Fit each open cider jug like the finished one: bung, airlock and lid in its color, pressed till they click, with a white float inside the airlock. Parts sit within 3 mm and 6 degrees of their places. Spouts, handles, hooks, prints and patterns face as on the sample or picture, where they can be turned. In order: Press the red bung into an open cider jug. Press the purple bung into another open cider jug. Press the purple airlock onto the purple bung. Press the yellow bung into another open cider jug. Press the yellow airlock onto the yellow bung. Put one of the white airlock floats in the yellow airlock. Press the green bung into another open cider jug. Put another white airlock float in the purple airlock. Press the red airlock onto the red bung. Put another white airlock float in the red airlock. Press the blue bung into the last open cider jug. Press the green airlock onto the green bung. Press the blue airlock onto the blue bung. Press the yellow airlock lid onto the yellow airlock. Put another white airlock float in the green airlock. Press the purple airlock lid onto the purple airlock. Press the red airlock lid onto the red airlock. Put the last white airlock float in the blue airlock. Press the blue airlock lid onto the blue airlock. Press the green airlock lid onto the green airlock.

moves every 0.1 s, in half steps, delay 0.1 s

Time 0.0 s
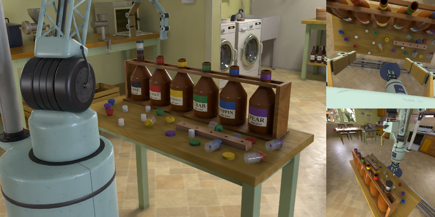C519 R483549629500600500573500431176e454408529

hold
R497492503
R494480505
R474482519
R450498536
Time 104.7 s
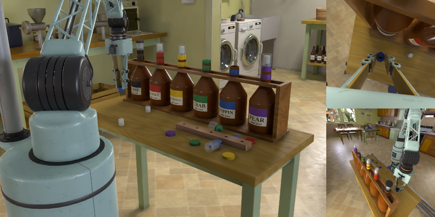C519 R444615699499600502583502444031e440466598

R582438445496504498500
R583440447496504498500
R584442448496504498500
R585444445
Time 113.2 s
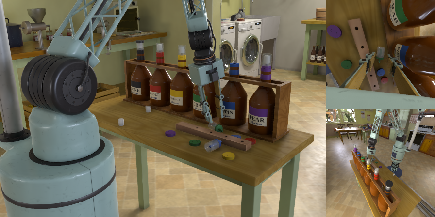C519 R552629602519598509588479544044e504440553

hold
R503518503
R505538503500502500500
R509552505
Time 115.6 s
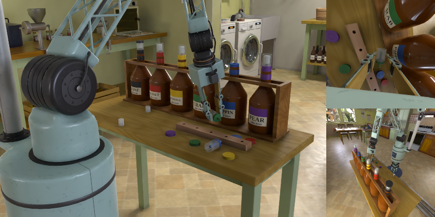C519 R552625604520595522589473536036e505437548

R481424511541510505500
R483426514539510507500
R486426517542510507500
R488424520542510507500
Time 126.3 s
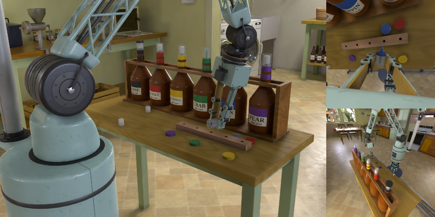C519 R551620567477597512545521413036e523435525

R515448527514526530500
R515450527514528530500
R516450526514528530500
R516450526514528530500
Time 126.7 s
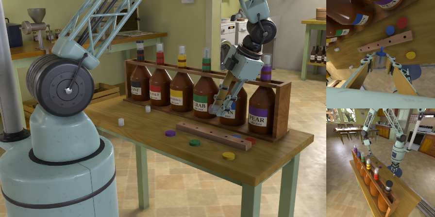C519 R554609572463589525523535409036e528435519

R515452527514526530500
R513454525514526530500
R515454527514528530500
R516454526514528530500
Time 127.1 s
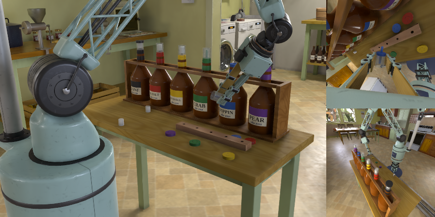C519 R557599578453579540498544410036e533437513

R515452527514528530500
R515454527514528530500
R516456528514528530500
R516456528516528528500
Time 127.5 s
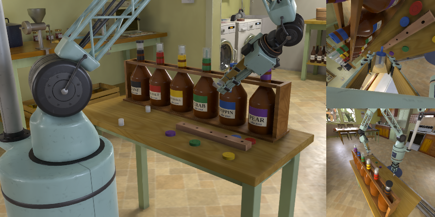C519 R559589583448565555472548417036e538439509

R517456527515528527500
R516456528513528528500
R517456530513528528500
R518456532514528530500
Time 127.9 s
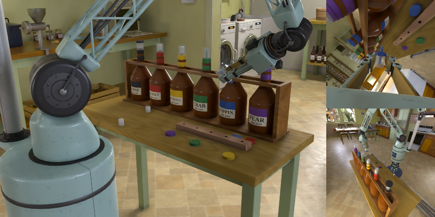C519 R562581588449552568451547427036e542441505

R518456532516528528500
R518458534514528530500
R517458536513528528500
R517460536513528528500
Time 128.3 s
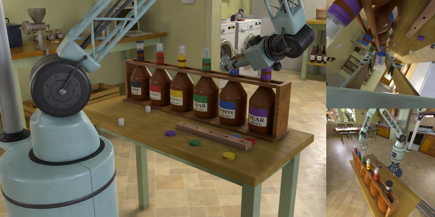C519 R566571596455535582428540444036e544443504

R518460537515528527500
R520460540515528527500
R520464543513526528500
R520466546513528528500
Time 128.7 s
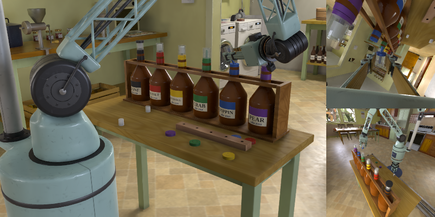C519 R570563604466520592412528462036e544443505

R522472549513528528500
R522478552513528525500
R522496555512526524500
R516512551511524522500
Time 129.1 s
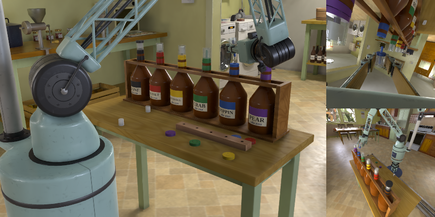C519 R575558615481507598403512481036e543444510

R514526535508522519500
R508532522507516515500
R503528510505510509500
R499522506
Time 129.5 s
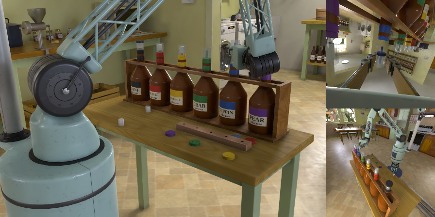C519 R577562621494500600400501494036e545451518

R498512501
hold
hold
hold
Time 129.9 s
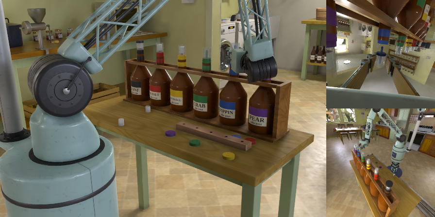C519 R577565622495500600400500495036e547453520

hold
R500510500
R502520499
R502528499
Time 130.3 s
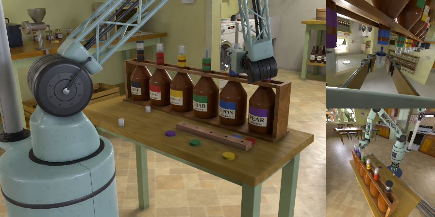C519 R577566622495500600400500495036e547453520

R500532500
R500530500
R500528500
R500526500500500500500
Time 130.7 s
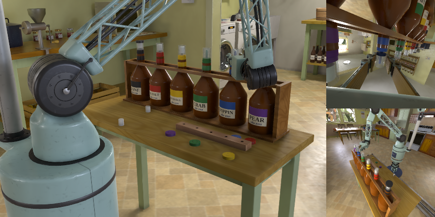C519 R577572621495500600400500495035e551459521

R500524503
R500528503
R500534503
R501536502
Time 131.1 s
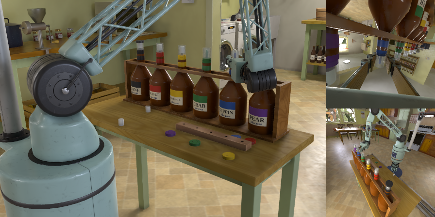C519 R577573621495498600400501495036e552461522

hold
hold
R501518502
R501504502496500501515
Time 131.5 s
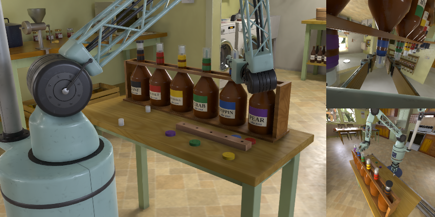C519 R577573621494498600400501494035e553462522

R500500500
hold
hold
R500498497
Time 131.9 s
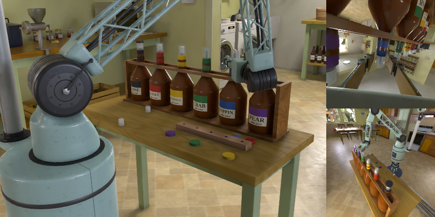C519 R577573621494499600400500494051e552461522

R500494487
R500490472497500500500
R494492445489500499500
R487498422477498498500
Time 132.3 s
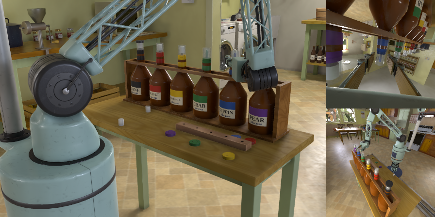C519 R577572617495501600400500495051e552459520

R485508406468496496500
R481520404459494495500
R479532409456494495500
R478536414455494493500
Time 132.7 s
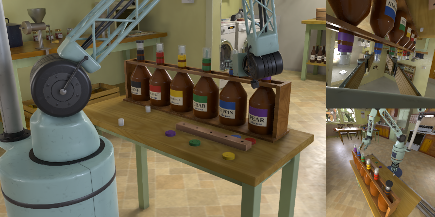C519 R573575599494522597400502493051e546445505

R481542420454494494500
R480544423455494496500
R480546426455494496500
R483550429454494494508
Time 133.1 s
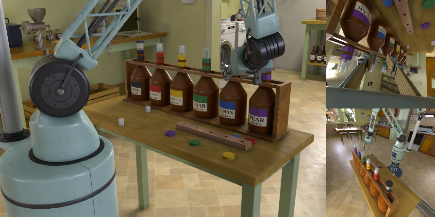C519 R569583582493548587401503490051e536433496

R482552432454494494500
R482554434454496494500
R483558436454496494500
R482558437452496493500
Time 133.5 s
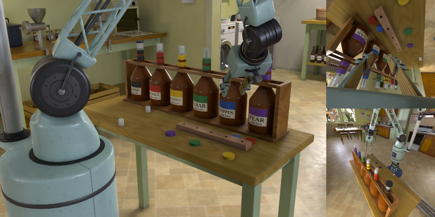C519 R565594568492571570401503486059e527426494

R484562440452496493500
R483566442452496493500
R484570443454496494500
R487572446455496493500
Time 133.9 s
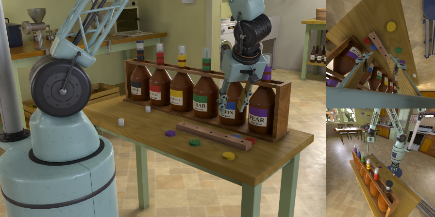C519 R562606556494589546402503482059e522423498

R487568453458496493500
R489564462464498494500
R490560469468498496500
R491554474472498495500
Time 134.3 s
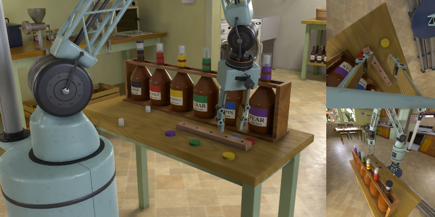C519 R559620546497597523402501479059e523427506

R495550478475498495500
R493548482478498495500
R496546485479498497500
R495538491485498497500
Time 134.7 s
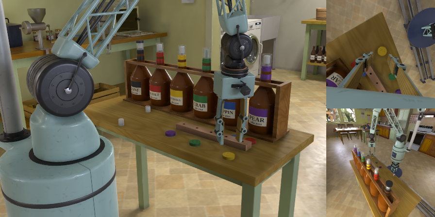C519 R558630542499600507402500478059e526432516

R499534493487500497500
R499528496
R499522498
hold
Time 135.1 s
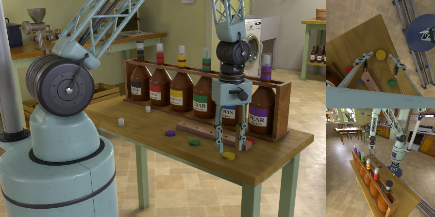C519 R558636541500600500403500478059e529438522

hold
R500500500
hold
hold
R500502500
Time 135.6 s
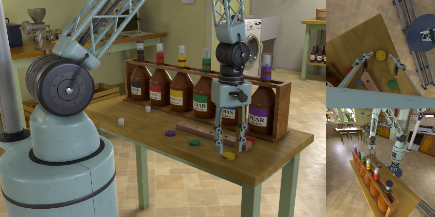C519 R557637541500600500403500478059e530439523

R500516500
R500528500
R500530500
R500522500
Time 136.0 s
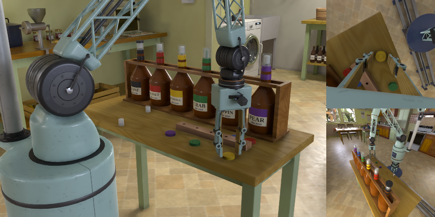C519 R557641541500600500403500478059e532441524

hold
hold
hold
R500500500500500500460
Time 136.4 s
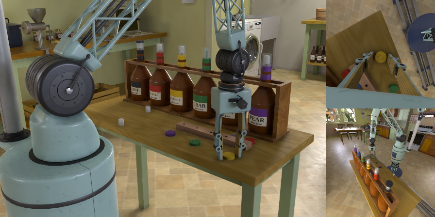C519 R557643541500600500403500478059e534443525

R500502500500500500460
R500500500500500500460
R500500500500500500460
R500500500500500500490
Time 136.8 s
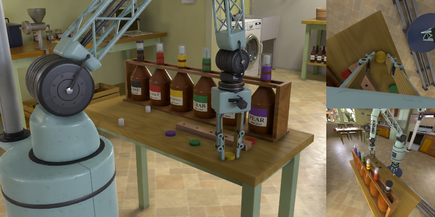C519 R557643541500600500403500478044e534443525

R500500500500500500490
R500494503500500500490
R498482507
R494464521500496500500
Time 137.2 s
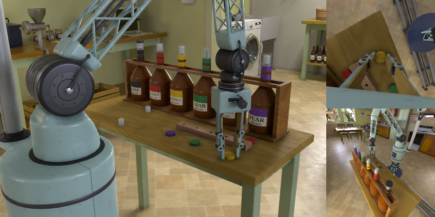C519 R557642541500600500403500478043e533443525

R489442537500490500500
R486428556500484500500
R482420569498480501500
R480420576498476501500
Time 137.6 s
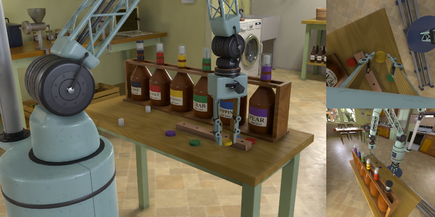C519 R555630549501600500405501470043e524435525

R480420579501476502500
R478424580501474502500
R478426583503474503500
R478428586501472502500
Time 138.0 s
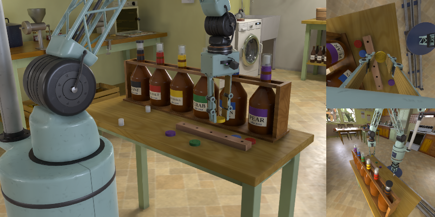C519 R551613566501600499412501453043e509426528

R476428587503472503500
R476430587503472503500
R477434589503472503500
R476434590501472502500
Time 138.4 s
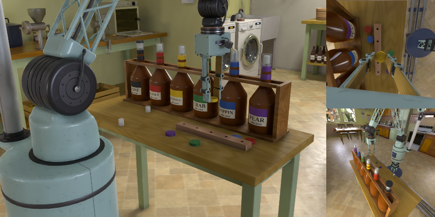C519 R546598584501600499423500436043e497422530

R477436592501472502500
R477438592503470500500
R477440594504470502500
R474442594503470503500
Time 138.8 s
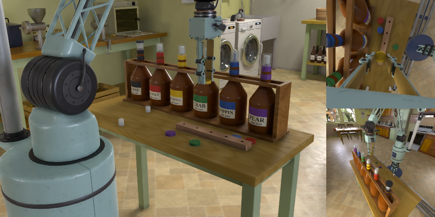C519 R541585602501600499438500422043e489420533

R475444596501470502500
R475446596501470502500
R475446599503472500500
R475448599504472502500
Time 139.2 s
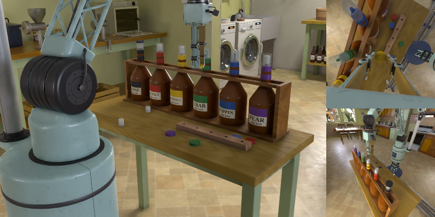C519 R536572622501600499456499410043e484421539

R475450601504472502500
R474454600501472502500
R473456603501472502500
R473458605503474500500
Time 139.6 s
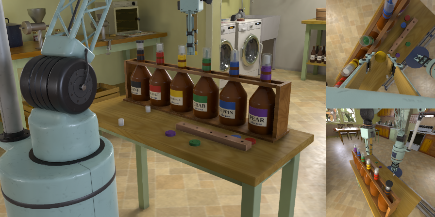C519 R531562642500600499474499403043e481425548

R473462605503474500500
R475470604503476500500
R475478601504478502500
R477490589504482502500
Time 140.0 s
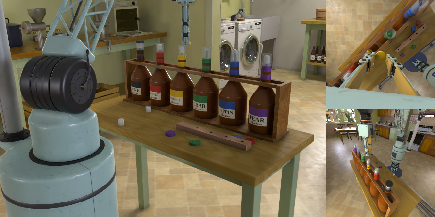C519 R526554663500600498492498400043e479433560

R482502572503484500500
R488514551503490500500
R495520528
R498516510
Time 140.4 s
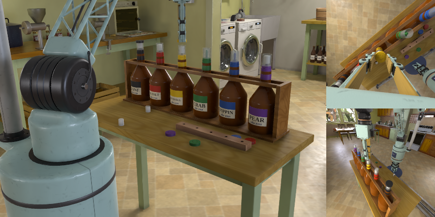C519 R522554676500600498501498400043e478442570

hold
R500502500503500500500
hold
hold
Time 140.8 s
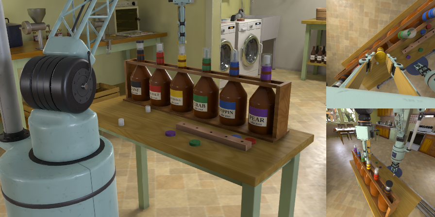C519 R522556677500600500501500400043e479443571

hold
R500508500
R500516500
R500522500
R500522500
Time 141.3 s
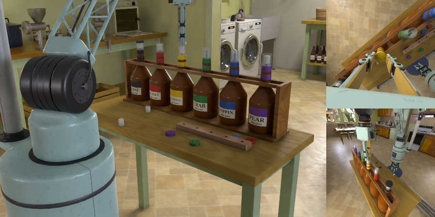C519 R522557677500600500501500400043e479443571

R500524500
R500528500
R500538500
R500548500
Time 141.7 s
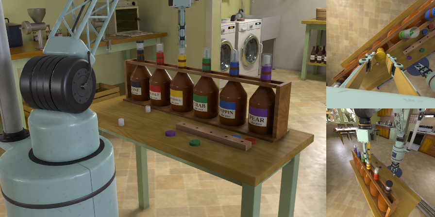C519 R522560677500600500501500400043e479444571

R498548501
hold
hold
R500526500
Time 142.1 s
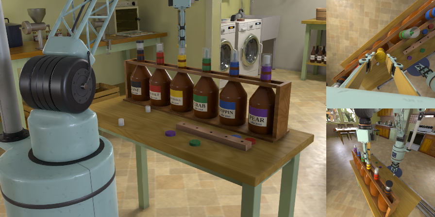C519 R522560677500600501501501400043e479444572

R500506500498500501515
R500502500
hold
R499500498
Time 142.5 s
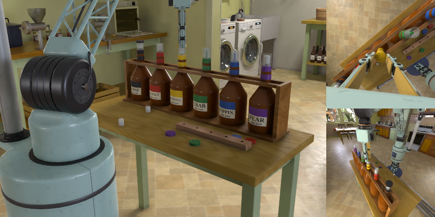C519 R522560677500600500501500400044e479444572

hold
R500498500
R500498500
R496488498
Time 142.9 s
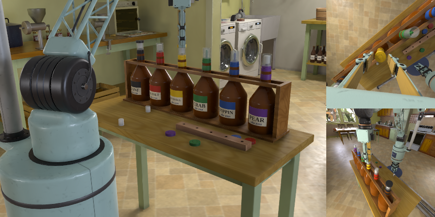C519 R522560677500600500501500400058e479444571

R485476494
R456474485500498500500
R426484473
R405506467499496498500
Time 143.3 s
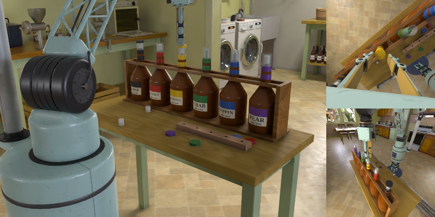C519 R518557675500600500502500400058e476441569

R402532470499494498500
R406560477498494501500
R411574483498494501500
R424586493500494503500
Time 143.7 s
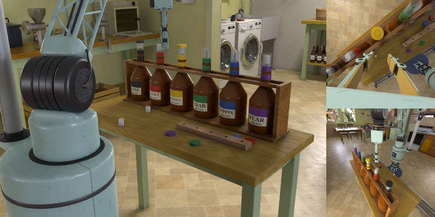C519 R499562669501600500505500400058e466433565

R433596501500494503480
R447602505500494503500
R454606510500492503500
R463612515500492503500
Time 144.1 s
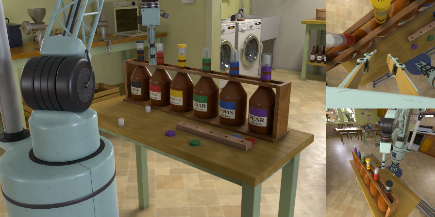C519 R484581669501600500510500400047e460436570

R473612520501494502500
R479614522501494502500
R486612524503494500500
R492610525503494500500
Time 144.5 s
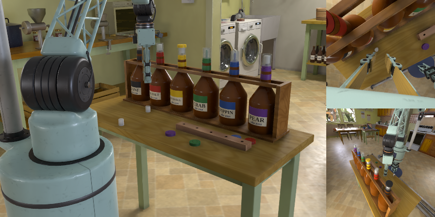C519 R478605672500600499515499401038e459448582

R496602524503496500500
R501586520503496500500
R503568516
R504544507
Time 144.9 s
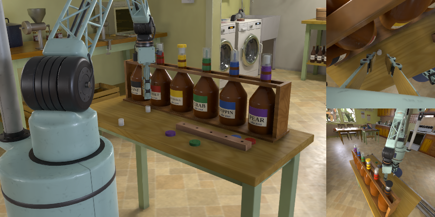C519 R477626677500600499518499402038e460462593

R503528503
R500510500
hold
R500500500
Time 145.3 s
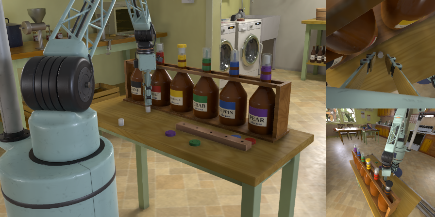C519 R477632678500600499519499402038e461466595

hold
hold
hold
R501514502
R501526502
